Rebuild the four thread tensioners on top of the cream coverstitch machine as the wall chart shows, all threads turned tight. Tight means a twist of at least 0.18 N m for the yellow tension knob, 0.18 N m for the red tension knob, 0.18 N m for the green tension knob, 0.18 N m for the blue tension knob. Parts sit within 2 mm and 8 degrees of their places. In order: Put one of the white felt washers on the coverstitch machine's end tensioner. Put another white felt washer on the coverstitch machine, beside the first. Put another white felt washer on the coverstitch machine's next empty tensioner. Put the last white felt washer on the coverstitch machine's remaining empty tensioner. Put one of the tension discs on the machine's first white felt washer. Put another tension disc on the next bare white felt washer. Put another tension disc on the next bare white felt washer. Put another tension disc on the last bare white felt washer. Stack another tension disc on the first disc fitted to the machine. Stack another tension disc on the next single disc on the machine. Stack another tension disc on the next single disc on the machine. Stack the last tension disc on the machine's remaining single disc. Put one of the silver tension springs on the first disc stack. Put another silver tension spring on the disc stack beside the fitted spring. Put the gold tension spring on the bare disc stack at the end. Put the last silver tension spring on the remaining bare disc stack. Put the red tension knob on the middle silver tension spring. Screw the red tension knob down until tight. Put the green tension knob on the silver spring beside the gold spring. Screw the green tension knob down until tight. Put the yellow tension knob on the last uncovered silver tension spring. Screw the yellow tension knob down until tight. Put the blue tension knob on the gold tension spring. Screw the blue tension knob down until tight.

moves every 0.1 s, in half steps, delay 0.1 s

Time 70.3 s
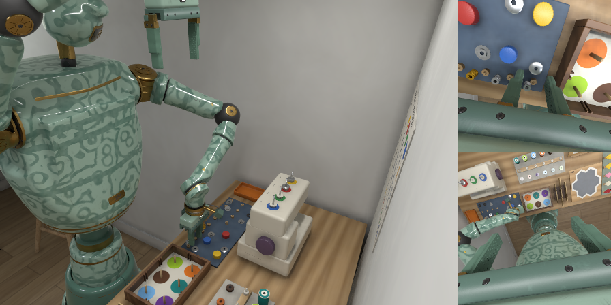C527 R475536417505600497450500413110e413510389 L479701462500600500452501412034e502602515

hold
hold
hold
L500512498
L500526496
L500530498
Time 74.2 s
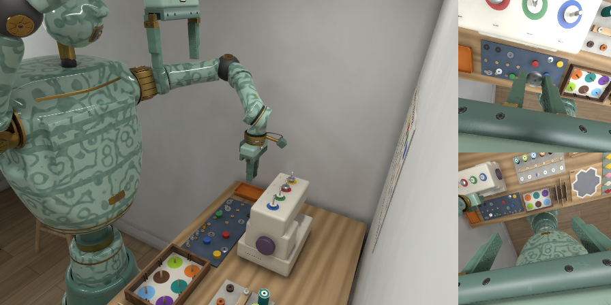C527 R475536418505600497450500413110e413510390 L528638475500600500452500412025e502564539

L592496469
L578518468498500498500
L548534479
L519538492
L502526498
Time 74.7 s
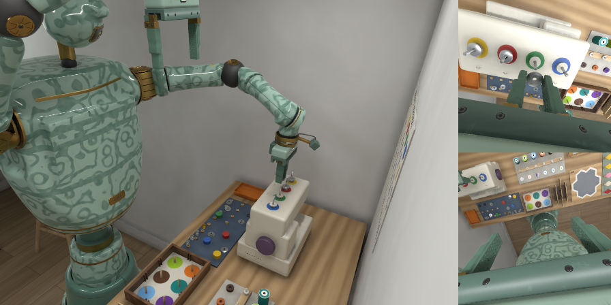C527 R476536417505600497450500413110e413510390 L549638469499600500452499412025e506567525

hold
hold
hold
L498502500
L498504500
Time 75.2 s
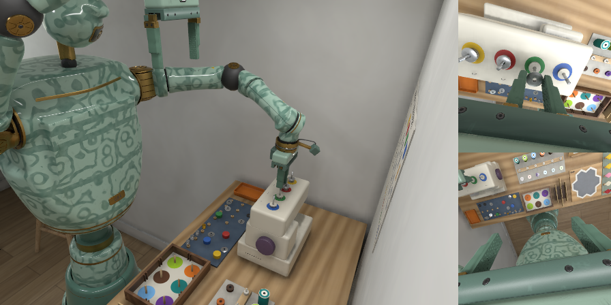C527 R476536417505600497450500413110e413510390 L549641468500600500452500412025e506568524

L498506500
L500508500
L500510500
L500510500
L498506500
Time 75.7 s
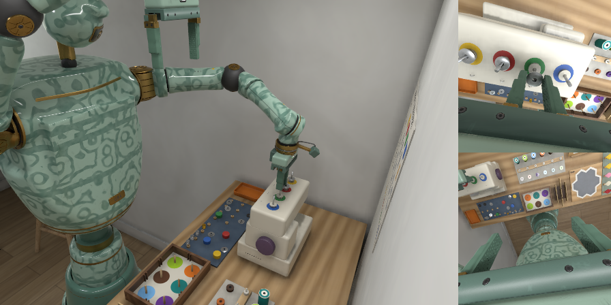C527 R476536418505600497450500413110e413510390 L549643468500600500452500412025e507569524

hold
hold
hold
L500518500
L500534500
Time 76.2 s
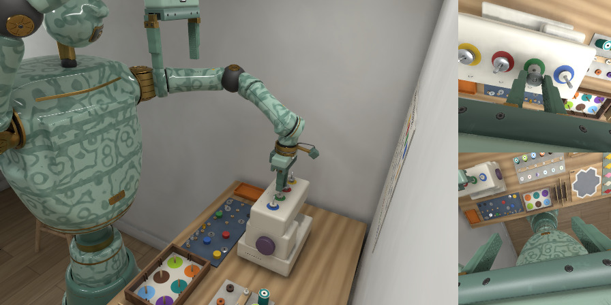C527 R476536418505600497450500413110e413510390 L549645468500600500452500412025e507570523

L498536500
L500524500e501506494
L500512500
L498502498500500500510
L498500500500500500509
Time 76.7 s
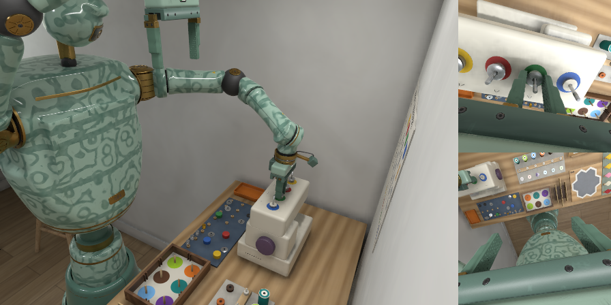C527 R475536418505600497450500413110e413510389 L549651468500600500452500412025e507573522

hold
hold
L498492500
L498462500
L496428502
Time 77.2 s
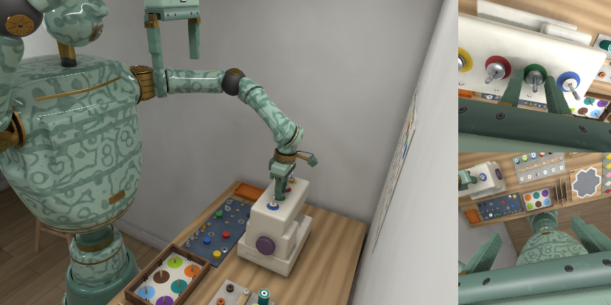C527 R476536418505600497450500413110e413510389 L549650468500600500452500412034e507573522

L477416512500502500500
L454426521500502500497
L426460533502502500500
L408500537502502502500
L402538530502504502500
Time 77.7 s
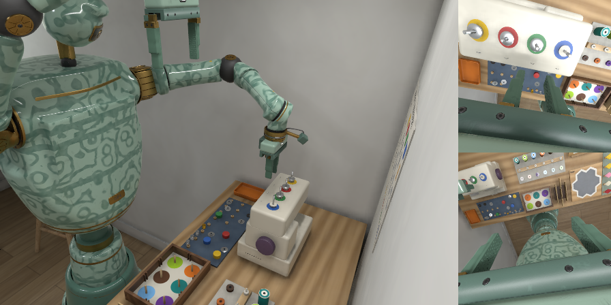C527 R475536418505600497450500413110e413510389 L538635473501600500451500413031e504564533

L410562517
L419580504500502502500e497522514
L432588493500502502500e505530494
L443594484500504502500e510540481
L452600481e513546467
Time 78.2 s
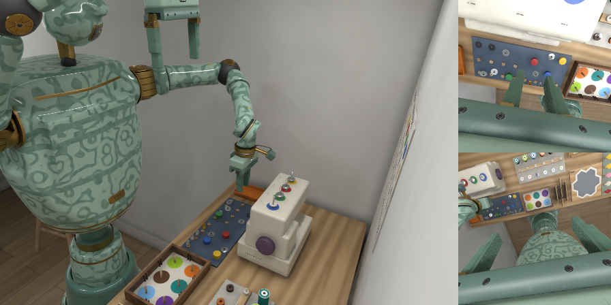C527 R475536418505600497450500413110e413510389 L517653475500600500448500414031e502569540

L460600476
L467600471500502500500
L473602467498504500500
L479604466
L485600468498502500500
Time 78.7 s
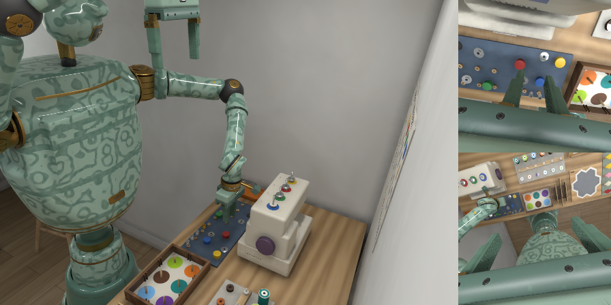C527 R475536418505600497450500413110e413510389 L508681468500600500446500416031e505583528

L489594473
L494578483498502498500
L497556492
L500530498
L500510500
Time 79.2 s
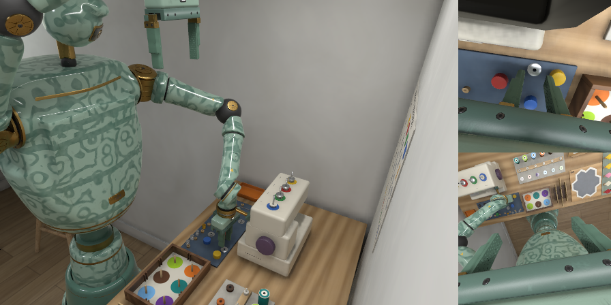C527 R476536418505600497450500413110e413510389 L505701463500600500445500417031e504598517

hold
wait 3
L502498500
L502498498
hold
hold
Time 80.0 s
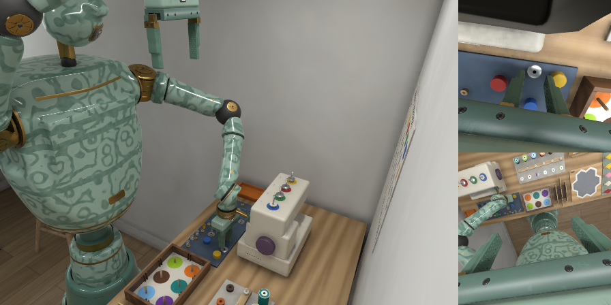C527 R476536418505600497450500413110e413510389 L506702463500600500445500416031e503599517

hold
L498514502
L496526504
L496532502e495516485
L498528500
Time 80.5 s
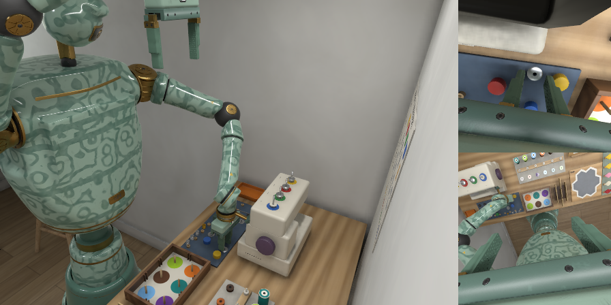C527 R476536418505600497450500413110e413510389 L505705463500600500445500416031e503601516

L500522500
L500514500
hold
hold
hold
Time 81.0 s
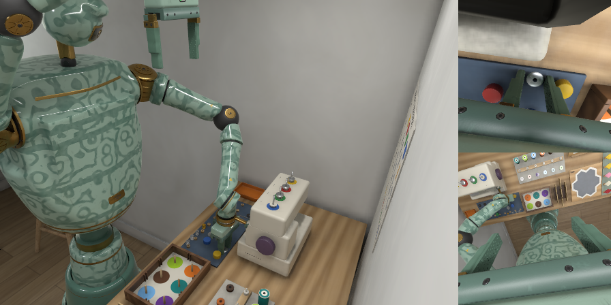C527 R475536418505600497450500413110e413510389 L506709463501600500445500417031e502603514

hold
L498498500500500500490
hold
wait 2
L500494500
L500466502
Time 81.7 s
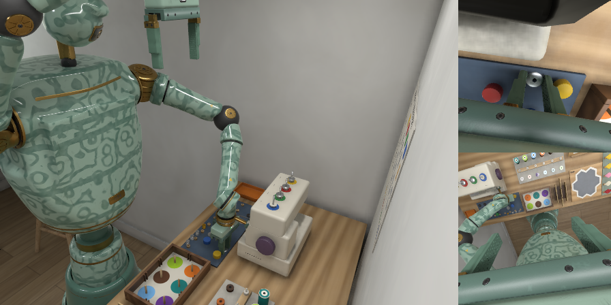C527 R476536417505600497450500413110e413510389 L505709463501600500445500417025e502603514

L502434504
L503408508
L503398512
L505392513
L507392513e506432537
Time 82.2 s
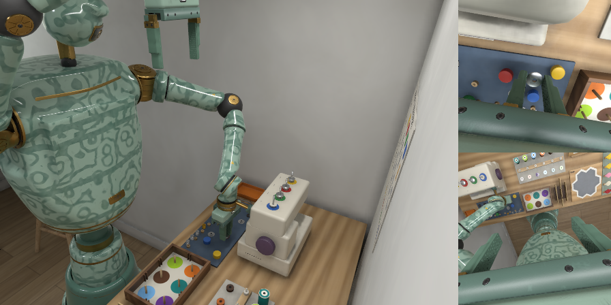C527 R476536418505600497450500413110e413510389 L506692464501600499445500416025e505592521

L511390513e503432534
L513392511502502502500e499436534
L521392508e497436526
L528392505e496440522
L536398500
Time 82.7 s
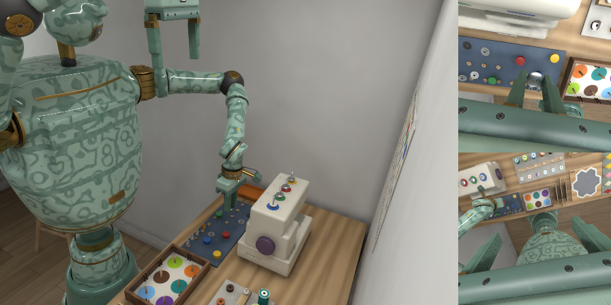C527 R475536418505600497450500413110e413510389 L510663467500600499444500417025e505575531

L545398492
L556408486
L568420479
L580442468
L589464459500500498500
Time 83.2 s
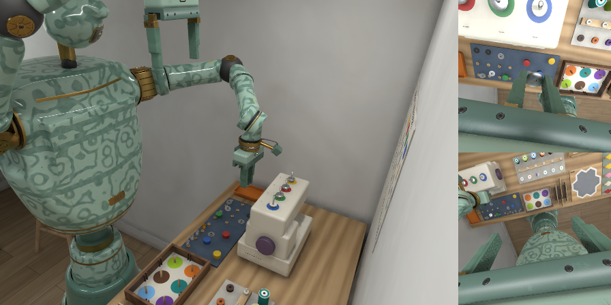C527 R475536418505600497450500413110e413511390 L523639465500600500445499417025e504563531

L582496460
L570520465
L545534476
L519536490
L504524498
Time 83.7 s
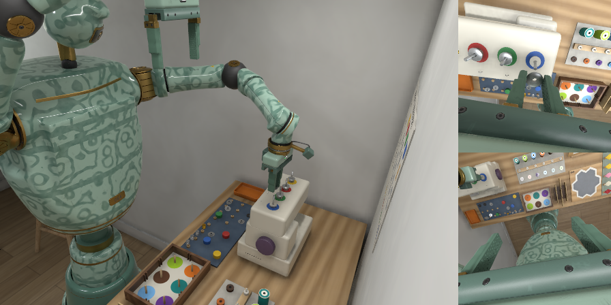C527 R476536417505600497450500413110e413511390 L542638456499600500445500417025e507566516

hold
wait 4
L498500500
hold
L498500500
hold
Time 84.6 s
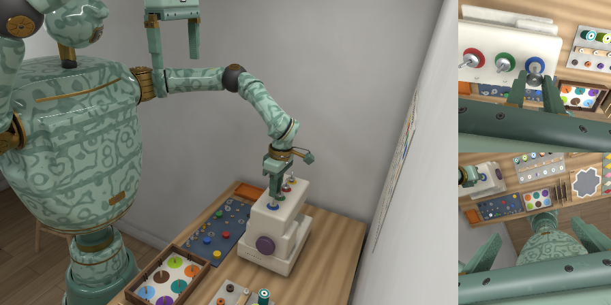C527 R476536418505600497450500413110e413511390 L542641455500600500445500417025e508568516

hold
L498500500
L498504500
L498506500
L500508500
L500510500
L498512500
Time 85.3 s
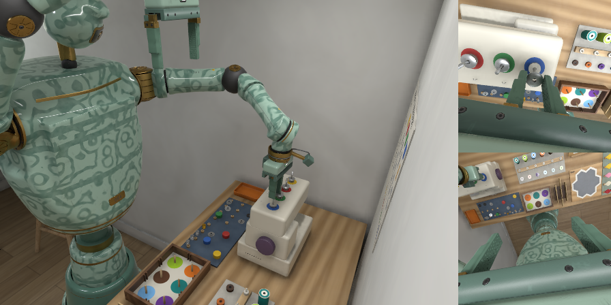C527 R476536418505600497450500413110e413511390 L542643455500600500445500417025e508568516

hold
hold
hold
L500518500
L500534500
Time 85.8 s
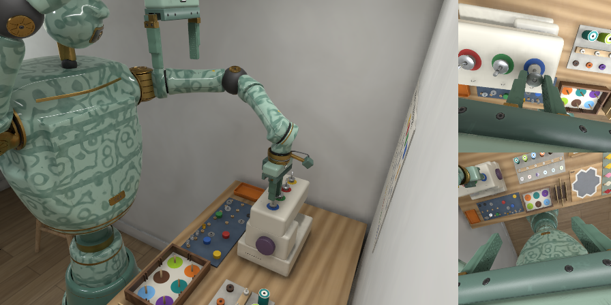C527 R476536418505600497450500413110e413511390 L542645455500600500445500417025e508569515

L500536500
L500524500
L498512500
L498502500500500500510
L498500500500500500509
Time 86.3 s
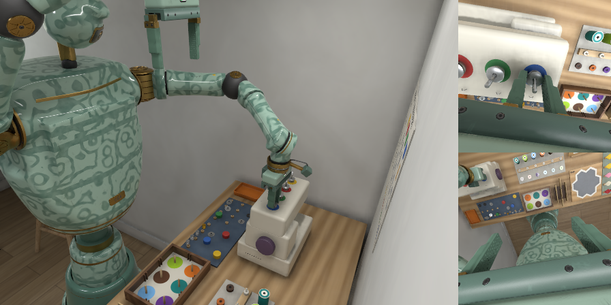C527 R475536418505600497450500413110e413511390 L542651455500600500445500417035e508573514

hold
hold
L500492502
L500464502e497474506
L496434502
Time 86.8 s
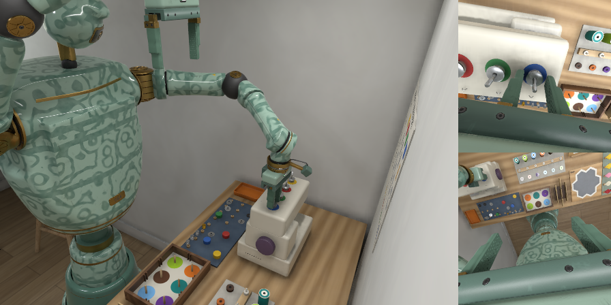C527 R476536418505600497450500413110e413511390 L542650456500600500444500417034e508573514

L483420510500498500500
L466426523500498500487
L446454541500498500500
L428492557
L427524565502496502500
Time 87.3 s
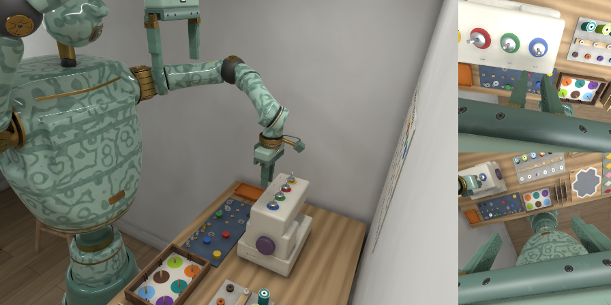C527 R476536417505600497450500413110e413510389 L534634461501600499446500416021e506563524

L437546568
L453562566500498502500
L465574565500498502500
L476580562
L482584558500496500500
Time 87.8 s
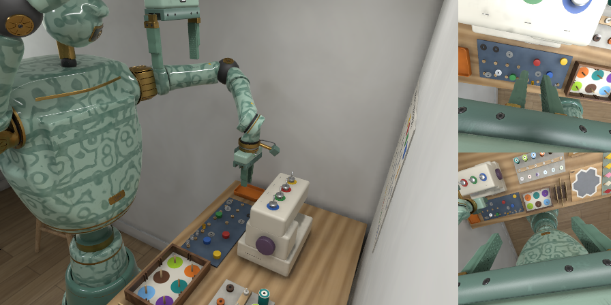C527 R476536418505600497450500413110e413510389 L520651480500600500448500415021e500570544

L489586553e487530525
L497588550500498500500e490530517
L503590549500498500500
L505592547500496500500
L508592543
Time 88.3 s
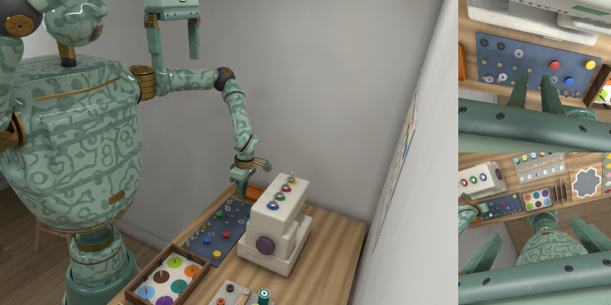C527 R476536417505600497450500413110e413510389 L519673492500600500450500414021e498578548

L510592541
L511588533498498498500
L507582527
L504568517500498500500
L501550506500498500500
